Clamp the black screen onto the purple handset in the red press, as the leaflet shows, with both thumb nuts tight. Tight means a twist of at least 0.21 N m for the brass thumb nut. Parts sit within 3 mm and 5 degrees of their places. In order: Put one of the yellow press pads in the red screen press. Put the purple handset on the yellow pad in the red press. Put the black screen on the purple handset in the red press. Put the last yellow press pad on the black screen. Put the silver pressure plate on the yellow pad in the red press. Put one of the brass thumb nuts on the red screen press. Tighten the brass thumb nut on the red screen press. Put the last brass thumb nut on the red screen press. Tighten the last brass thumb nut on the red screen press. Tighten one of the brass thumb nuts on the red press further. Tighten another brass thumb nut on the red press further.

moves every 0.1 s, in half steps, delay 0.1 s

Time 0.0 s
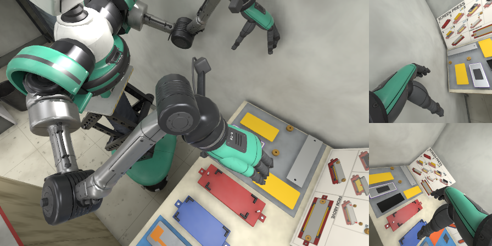C560 R524595283500600500598500482096t515488623i521606624m504606625r487607622l472604602e438601265 L554600377500600500402500519096t515512623i521394624m504394625r487393622l472396602e496615426

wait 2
L502506502497498495500e501506516
L503516507493496491500e500516538
L501528508488494488500e498524562
L493542507484496489500e495528580
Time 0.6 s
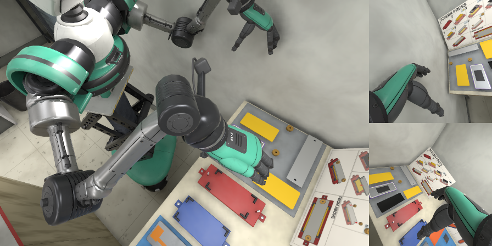C560 R524595283500600500598500482096t515488623i521606624m504606625r487607622l472604602e438601265 L554602378504600497402504517096t515512623i521394624m504394625r487393622l472396602e496617431

L502498502498500500500
hold
L500500500500500500500
hold
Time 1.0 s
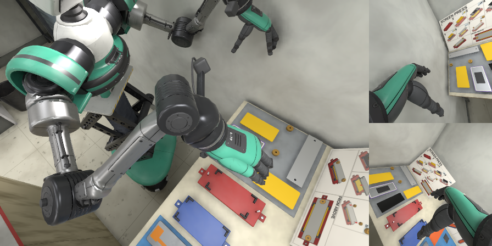C560 R523595283500600500598500482096t515488623i521606624m504606625r487607622l472604602e438601265 L554602377505600496402505518096t515512623i521394624m504394625r487393622l472396602e496617431

hold
hold
B498495500
B493486500
R498500498 B488476500
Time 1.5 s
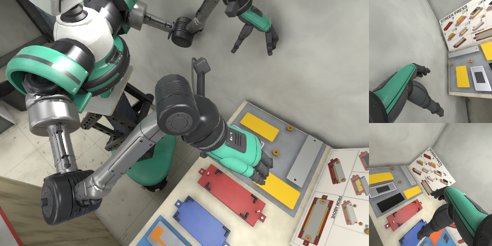C560 R523595282500600500598500482096t515488623i521606624m504606625r487607622l472604602e437601262 L554602377504600496402505517096t515512623i521394624m504394625r487393622l472396602e495617429

L491496490 B484469499
B481464499
B480463500
B482466500
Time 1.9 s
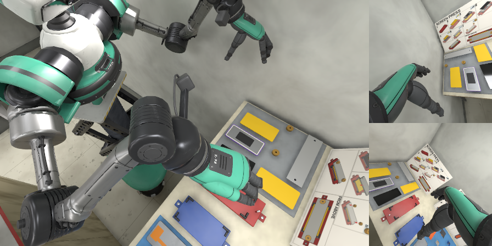C560 R513595269500600500598500482096t515488623i521606624m504606625r487607622l472604602e427601250 L544602364504600497402505518096t515512623i521394624m504394625r487393622l472396602e485617416

B486472500
B491481500
hold
hold
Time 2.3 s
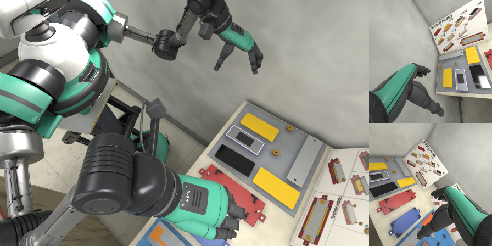C560 R506595260500600501598500482096t515488623i521606624m504606625r487607622l472604602e421601243 L536602355505600497402505518096t515512623i521394624m504394625r487393622l472396602e479617409

hold
hold
hold
hold
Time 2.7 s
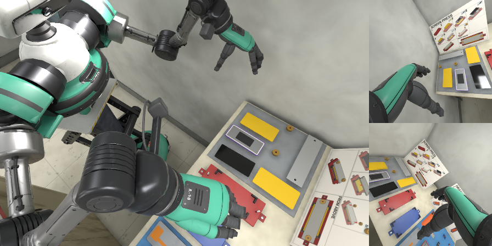C560 R507595262500600500598500482096t515488623i521606624m504606625r487607622l472604602e421601243 L537602356504600496402505518096t515512623i521394624m504394625r487393622l472396602e479617409

hold
hold
hold
L500500502
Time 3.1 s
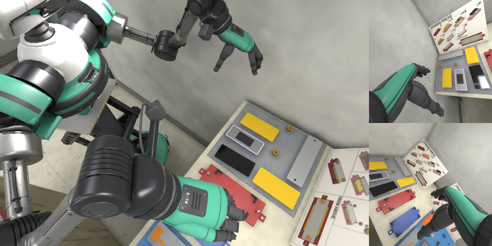C560 R507595261500600500598500482096t515488623i521606624m504606625r487607622l472604602e421601243 L537602356504600497402505518096t515512623i521394624m504394625r487393622l472396602e479617409

L500508502500500502500
L499522504499498504500
L501538508499498506500
L502554514499496508500
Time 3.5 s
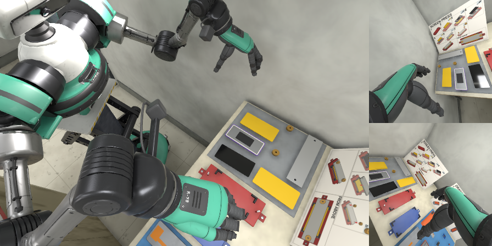C560 R507595261500600500598500482096t515488623i521606624m504606625r487607622l472604602e421601243 L537605356503600496401503517096t515512623i521394624m504394625r487393622l472396602e478620410

L499572520500496512500e478546509
L496588526499494516500e470556507
L489602529499494518500e464562512
L484614534501492518500e456566519
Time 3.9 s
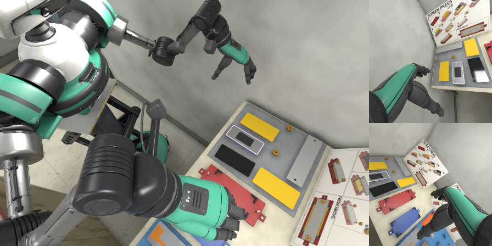C560 R507595261500600500598500482096t515488623i521606624m504606625r487607622l472604602e421601243 L536621361493600495401494514096t515512623i521394624m504394625r487393622l472396602e473631412

L477628541503490521500e448568522
L468636547502488523500e439570524
L455644553502488525500e428570529
L444648558504488525500e420570531
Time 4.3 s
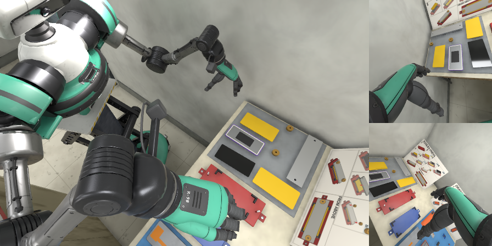C560 R507595261500600500598500482096t515488623i521606624m504606625r487607622l472604602e421601243 L530647369479598495402479506096t515512623i521394624m504394625r487393622l472396602e460645418

L431648563506486525500e412564532
L417648569508486526500e403558533
L407642574510486528500e397548536
L396636578512486528500e395538535
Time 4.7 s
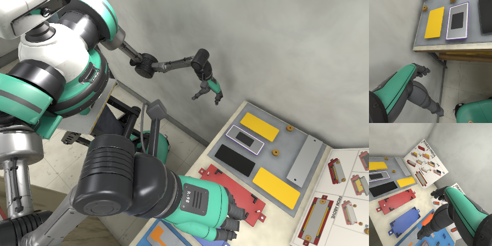C560 R507595261500600500598500482096t515488623i521606624m504606625r487607622l472604602e421601243 L514678383462592496408462496096t515512623i521394624m504394625r487393622l472396602e440657425

L385626580514486527500e391530536
L377616583516488527500e388520538
L372602584516490525500e391510536
L371588582516490525500e393500535
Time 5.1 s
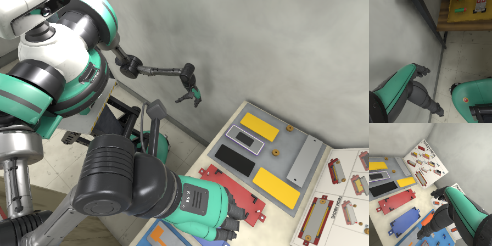C560 R507595261500600500598500482096t515488623i521606624m504606625r487607622l472604602e421601243 L490703400445584500418446483096t515512623i521394624m504394625r487393622l472396602e417662432

L369576580516492523500e399490534
L373560578517494521500e405482533
L378548573517494521500e414478530
L387536568515496519500e423476526
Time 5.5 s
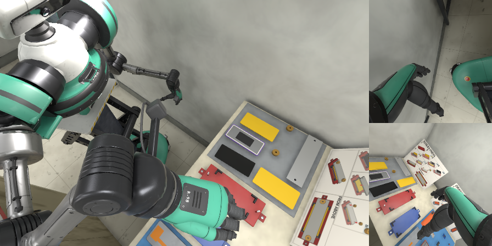C560 R507595261500600500598500482096t515488623i521606624m504606625r487607622l472604602e421601243 L463717416433574505428437472096t515512623i521394624m504394625r487393622l472396602e397659439

L396526562515498517500
L408518554513498516500
L421512548512498514500
L435506540508500512500
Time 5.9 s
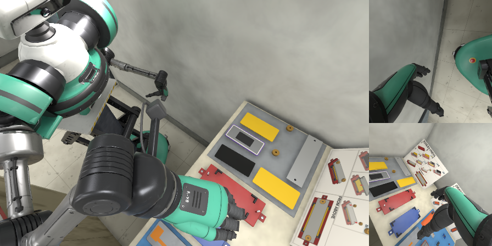C560 R507595261500600500598500482096t515488623i521606624m504606625r487607622l472604602e421601243 L442722429424565510437432464096t515512623i521394624m504394625r487393622l472396602e384653444

L448504530507500509500
L464502520505500507500
L480500513
L491498505
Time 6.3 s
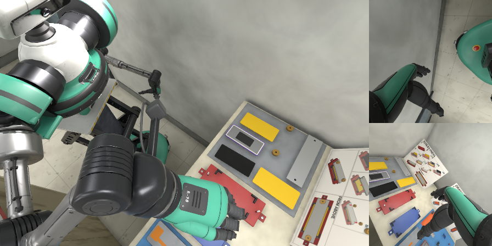C560 R507595261500600500598500482096t515488623i521606624m504606625r487607622l472604602e421601243 L432722435421560512440430461096t515512623i521394624m504394625r487393622l472396602e379650446

L498500502502500500500
L500500500
hold
hold
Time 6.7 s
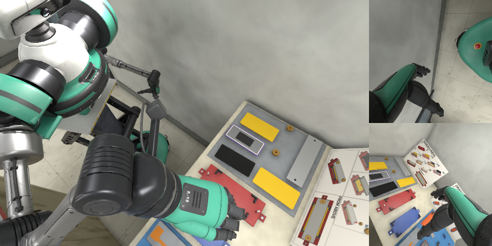C560 R507595261500600500598500482096t515488623i521606624m504606625r487607622l472604602e421601243 L431722435421560513441430460096t515512623i521394624m504394625r487393622l472396602e379649446

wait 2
R501500504502500498500
R506502511507500497500
R511506522511500496500e498500500
R517508531517502495500e498500500
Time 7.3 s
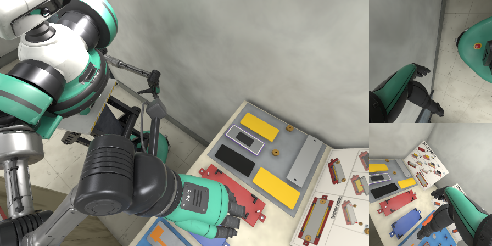C560 R508596264501600504598499482096t515488623i521606624m504606625r487607622l472604602e421601243 L431722435421560513441430460096t515512623i521394624m504394625r487393622l472396602e379649446

R520510540523502494500e498502500
R522512550532502493500e498504500
R522512560538502492500e492502497
R523510569544504493500e492502497
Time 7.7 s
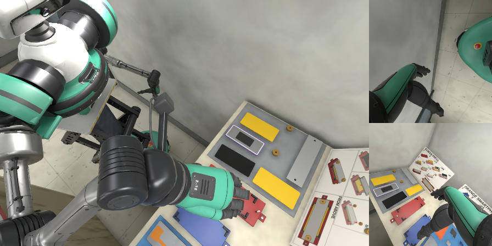C560 R512598274506597525598499480096t515488623i521606624m504606625r487607622l472604602e421602243 L431722435421560513441430460096t515512623i521394624m504394625r487393622l472396602e379649446

R523510579551506496500e496506499
R522506585561508498500e496508499
R522500589569512501500e492508499
R517496590578514507500e492508499
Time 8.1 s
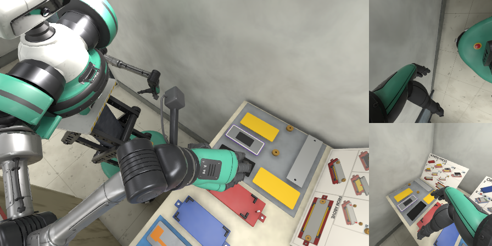C560 R517599293509579560597507475096t515488623i521606624m504606625r487607622l472604602e420603243 L431722435421560513441430460096t515512623i521394624m504394625r487393622l472396602e379649446

R513488589585516514500e492510499
R513484581592520521500e488508496
R516478572599522527500e488508496
R519474556608526536500e488510498
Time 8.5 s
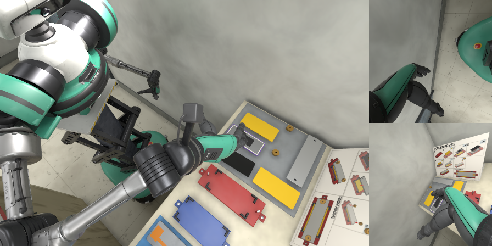C560 R520593311512530595590536477096t515488623i521606624m504606625r487607622l472604602e418604242 L431722435421560513441430460096t515512623i521394624m504394625r487393622l472396602e379649446

R522474536614528545500e488512498
R528474517621530555500e488508498
R535480496622528559500e492508499
R537484482616524560500e498504500
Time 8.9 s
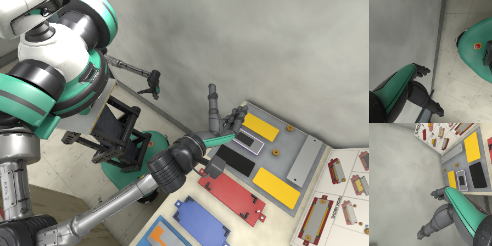C560 R527585316534459585566574509096t515488623i521606624m504606625r487607622l472604602e416606242 L431722435421560513441430460096t515512623i521394624m504394625r487393622l472396602e379649446

R536486478602516558500e504500501
R532482481589508551500e508496501
R529480483580504546500e512492504
R529486485574502545500e513490504
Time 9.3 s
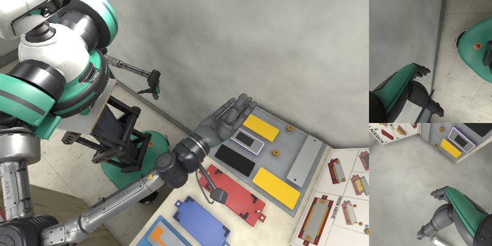C560 R535581310561434544539573556096t515488623i521606624m504606625r487607622l472604602e418606242 L431722435421560513441430460096t515512623i521394624m504394625r487393622l472396602e379649446

R529490483572502544500e515490505
R531500483571502548500e517490505
R534510481571504550500e517488505
R533518485568504552500e515486505
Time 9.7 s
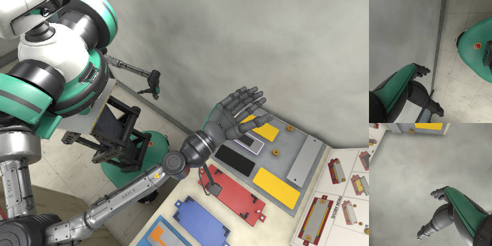C560 R542581305583445511519546587096t515488623i521606624m504606625r487607622l472604602e421603243 L431722435421560513441430460096t515512623i521394624m504394625r487393622l472396602e379649446

R529526487566504552500e515486505
R526530490566504554500
R521538495564502555500
R518542501562502555500
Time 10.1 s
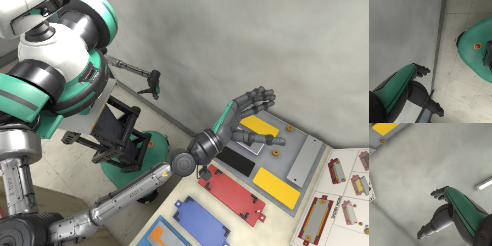C560 R549589302598481491510507599096t515488623i521606624m504606625r487607622l472604602e424600244 L431722435421560513441430460096t515512623i521394624m504394625r487393622l472396602e379649446

R513546504560504555500e512488504
R507546507558504556500e513494506
R503548509553506560500e510488504
R502548502550510563500e515482507
